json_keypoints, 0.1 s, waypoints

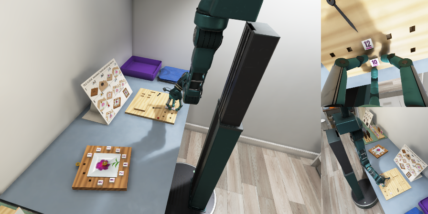R 189 -269 33, 0 0 -100, -76 -65 -1, 36, tips 0 -26 152, 23 13 152, -22 13 152. Base. Camera 118 841 857, 12 -79 -60, -97 -21 9
{"arm": {"points": [188.1, -269.3, 153.3, 209.8, -250.9, 33.4, 167.3, -286.8, 33.1], "thumb": [0.0, -26.2, 152.0], "index": [22.8, 13.2, 152.2], "middle": [-22.4, 12.9, 152.3]}, "base": [0.0, 0.0, 0.000]}

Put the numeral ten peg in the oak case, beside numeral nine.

{"arm": {"points": [188.0, -269.6, 151.1, 209.6, -251.7, 31.1, 167.3, -287.5, 31.0], "thumb": [0.0, -25.2, 152.0], "index": [22.8, 12.7, 152.1], "middle": [-21.7, 12.5, 152.4]}, "base": [-0.3, 0.0, 0.000]}
